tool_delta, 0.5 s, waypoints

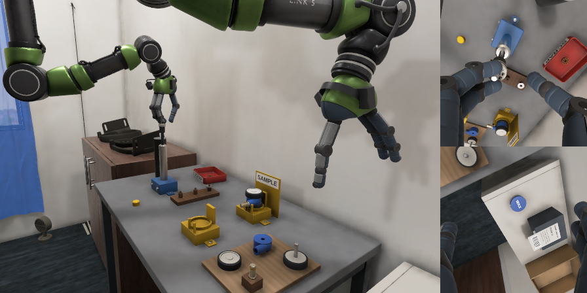R 231 126 438, 24 97 4, 93 -24 29, 126, tips 0 -75 146, 12 74 147, -12 74 147. L -189 105 943, 0 100 -1, 57 1 82, 27, tips 0 24 146, 12 -21 145, -12 -20 145. Base. Camera 366, 0 21 98, 100 -1 0

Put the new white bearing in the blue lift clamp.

R501501501499500499500 L500500518499500500506t500500500i500495505m500493505 B500500500
